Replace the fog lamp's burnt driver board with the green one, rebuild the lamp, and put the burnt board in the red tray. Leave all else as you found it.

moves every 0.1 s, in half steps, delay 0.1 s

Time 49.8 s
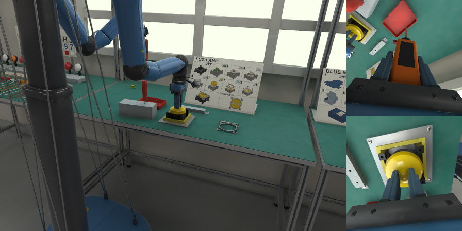C523 R508622565499600500464500407021e462557500 L461562620526596508473499596046e394548572

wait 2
R501486498
R504472495
R520472475
R540480451
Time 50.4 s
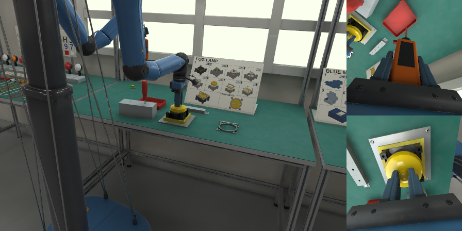C523 R509618564500600500464500407021e462557500 L461562621526596508473499596046e394548572

R555490435
R564496428
R566500427
R564502426
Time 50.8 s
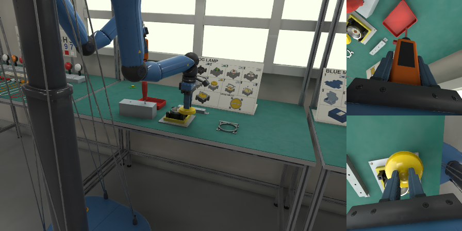C523 R521616550499600500464500407021e462557497 L461561620526596508473499596046e394548572

R564510428501500498500
R560522433
R545546449
R527566468
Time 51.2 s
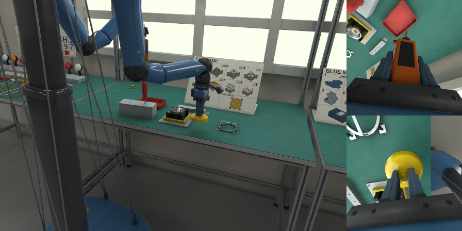C523 R533619536499600501464501407021e464557496 L461562621526596508473499596046e394548572

R513562483
R505546493
R501528498
R500516500500500500517
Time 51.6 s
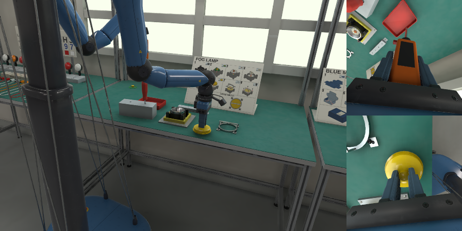C523 R537633531499600500464500407021e466556497 L461562620526596508473499596046e394548572

R498508499
hold
hold
hold
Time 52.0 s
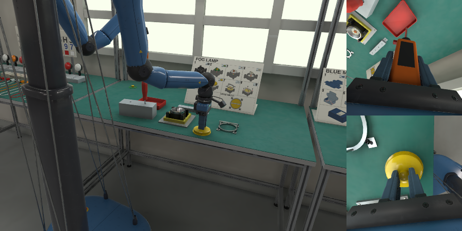C523 R536634531499600500464500407029e467556498 L461561620526596508473499596046e394548572

hold
hold
hold
R500488500
R499476502
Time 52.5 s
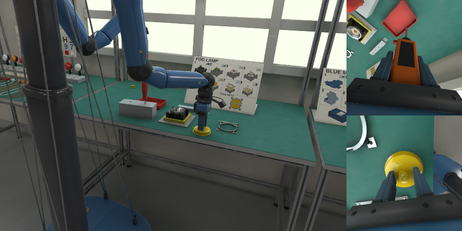C523 R536634531499600500464500407038e467556498 L461562620526596508473499596046e394548572

R493452506
R486434514500500500482
R468440535
R449458556
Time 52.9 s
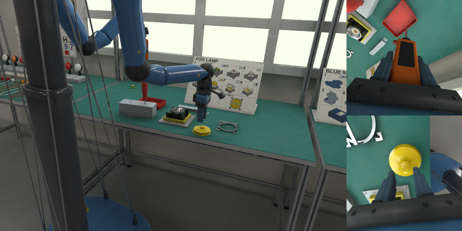C523 R534623534500600501464500407038e465557497 L461562620526596508473499596046e394548572

R440478567
R436494572
R434500573
R434500571
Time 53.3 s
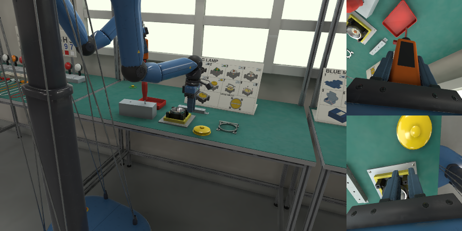C523 R523619547500600500464500407020e462557496 L461561620526596508473499596046e394548572

R440502567
R448508559
R463514542
R478516524500500500500
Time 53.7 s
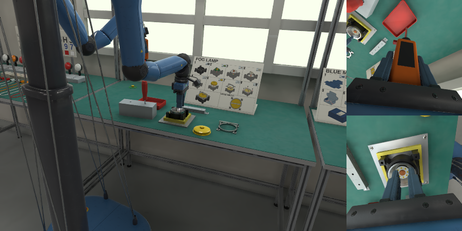C523 R510620563500600500464500407020e462557499 L461561620526596508473499596046e394548572

R490510509
R497504503
hold
hold
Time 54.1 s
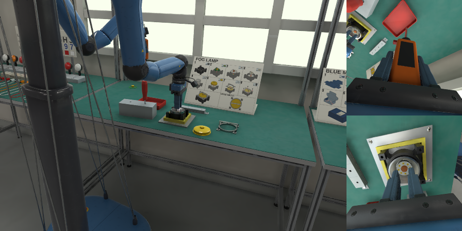C523 R508622565500600500464500407020e462557500 L461562621526596508473499596046e394548572

R501506498
R501516498
R500526500
R500528500
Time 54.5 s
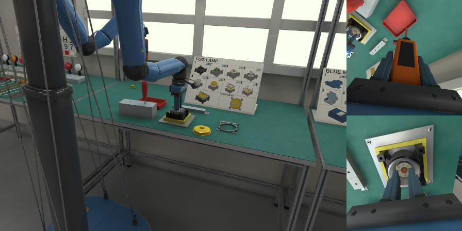C523 R508625565500600500464500407020e462557500 L461561620526596508473499596046e394548572

R498522499
R499514497
R499508497
hold
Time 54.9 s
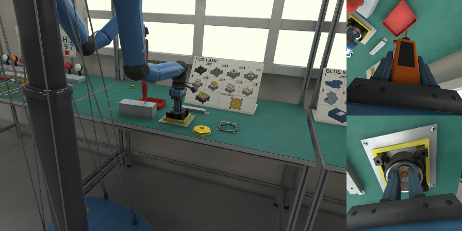C523 R508629565500600500464500407019e463556501 L461561620526596508473499596046e394548572

hold
R500502500500500500490
R500502500500500500490
R500502500500500500490
hold
R498502499500500500485
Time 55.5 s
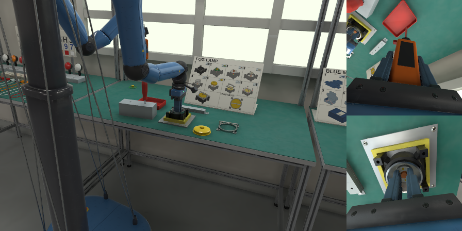C523 R508629565500600500464500407015e463556501 L461561620526596508473499596046e394548572

hold
hold
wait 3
R501494498
R501486498
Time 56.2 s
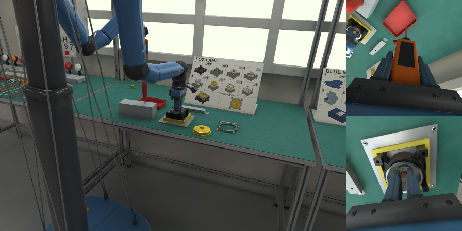C523 R508629565500600500464500407015e463556501 L461561620526596508473499596046e394548572

R500470500
R503458499
R529454492
R561460485
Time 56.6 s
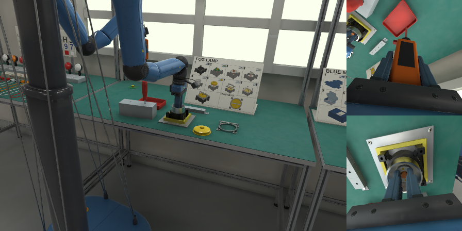C523 R509622565500600500464500407015e462557500 L461562621526596508473499596046e394548572

R584476481
R594494478
R597508477500500500500
R589520478
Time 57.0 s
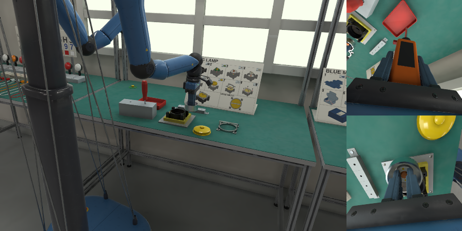C523 R527618560499600500464500407015e469556504 L461561620526596508473499596046e394548572

R568544483
R543564488
R520560493
R507546498
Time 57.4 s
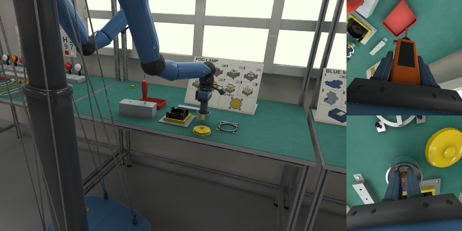C523 R541629556499600500464500407015e478553509 L461562620526596508473499596046e394548572

R500530500
R498518499500500500510
R498508499500500500504
R500500500
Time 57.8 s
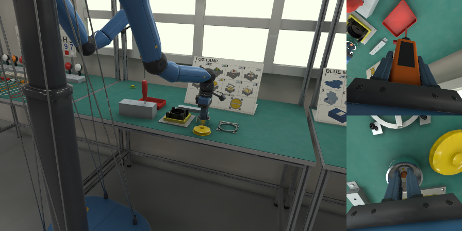C523 R541635556499600500464500407015e481552510 L461562621526596508473499596046e394548572

hold
hold
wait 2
R498494499
R498488499
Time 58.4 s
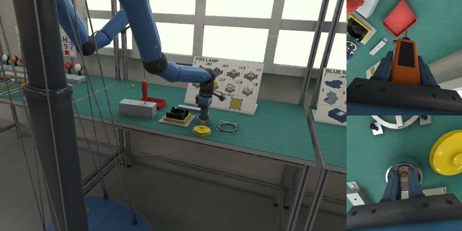C523 R541635556499600500464500407019e481552510 L461562620526596508473499596046e394548572

R500478500
R498466499
R486444503
R469428508500500500509
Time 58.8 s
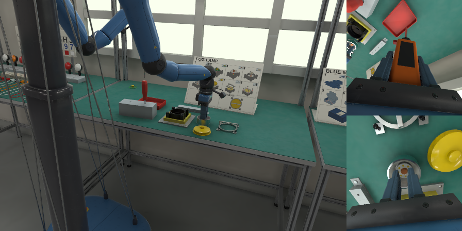C523 R541631556499600500464500407019e479553509 L461562620526596508473499596046e394548572

R442444512
R418468518
R404488521
R403498523
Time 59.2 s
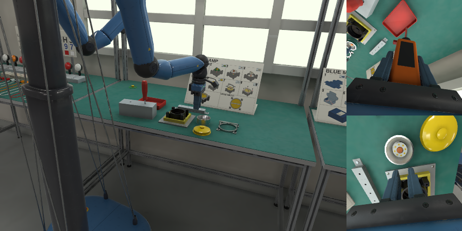C523 R529619560500600500464500407021e471555505 L461562620526596508473499596046e394548572

R413512521
R428522515
R453528510
R479528505
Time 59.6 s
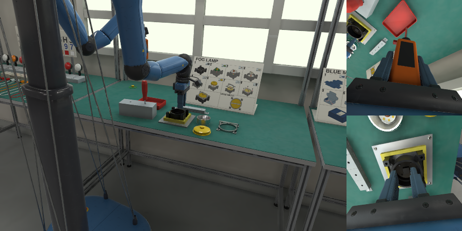C523 R512620564500600500464500407028e463556500 L461561621526596508473499596046e394548572

R493516502
hold
hold
hold
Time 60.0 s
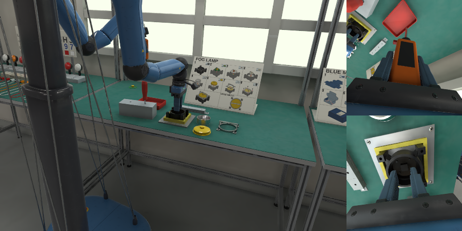C523 R508625565499600500464500407028e462557500 L461562620526596508473499596046e394548572

hold
R501512498
R501524498
R501532498
R500536500
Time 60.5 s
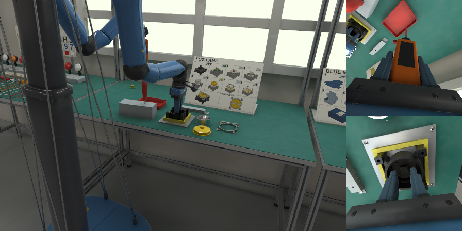C523 R508628565499600500464500407028e463557500 L461561620526596508473499596046e394548572

R498530499
R498518499
R500508500
R500502500
